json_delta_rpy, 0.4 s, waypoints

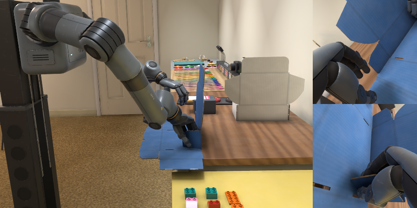R 549 -81 800, 38 -12 -92, 36 93 2, 0, tips 15 36 123, 24 50 122, 6 51 123, -13 52 119. L 504 251 872, 26 -16 -95, -82 49 -30, 36, tips 16 -21 124, 26 -73 125, 6 -73 125, -15 -73 121. Base. Camera 512 -1220 1247, -7 97 -25, 100 6 -4

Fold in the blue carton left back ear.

{"right": {"position": {"x": 0.4, "y": -3.0, "z": -17.1}, "rotation": {"roll": -0.4, "pitch": 1.3, "yaw": 0.1}, "thumb": {"thumb_x": 3.9, "thumb_y": 14.8, "thumb_z": -4.5}, "index": {"index_x": 0.0, "index_y": -4.4, "index_z": -1.5}, "middle": {"middle_x": 0.0, "middle_y": -1.6, "middle_z": -0.7}, "ring": {"ring_x": -0.1, "ring_y": 2.0, "ring_z": 0.8}}, "left": {"position": {"x": 45.4, "y": 10.5, "z": -19.2}, "rotation": {"roll": -3.9, "pitch": -6.4, "yaw": -18.2}, "thumb": {"thumb_x": 0.1, "thumb_y": -0.6, "thumb_z": 0.0}, "index": {"index_x": -0.2, "index_y": 0.6, "index_z": 0.0}, "ring": {"ring_x": 0.3, "ring_y": 0.7, "ring_z": -0.1}}}
